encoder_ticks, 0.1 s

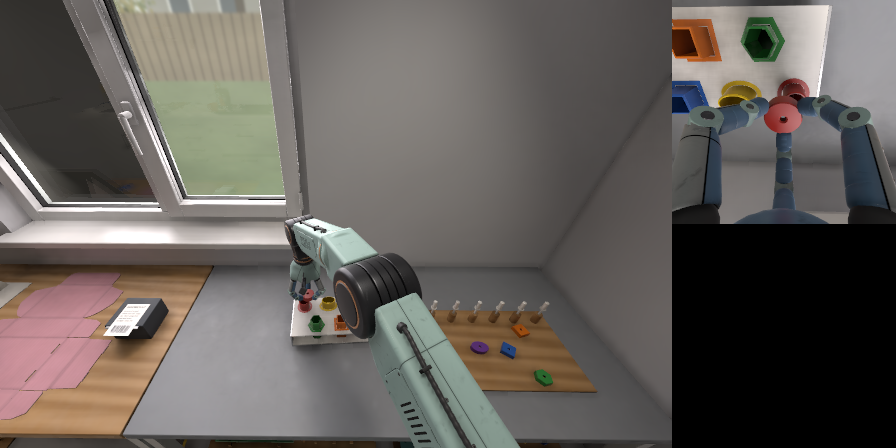R joints -28 61 49 -2 66 -35, 591 325 137, -1 0 -100, 43 90 -1, 34, tips 0 -26 146, 21 12 146, -22 13 146. Torso joints 310. Base. Camera 57 214 799, 81 3 -58, 4 -100 0
1726,2746,2600,2021,2803,1648,34,0,-26,146,21,12,146,-22,13,146,310,0,0,2048

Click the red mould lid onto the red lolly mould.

1719,2788,2540,2022,2815,1653,20,0,-19,144,12,7,142,-13,8,142,310,0,0,2048
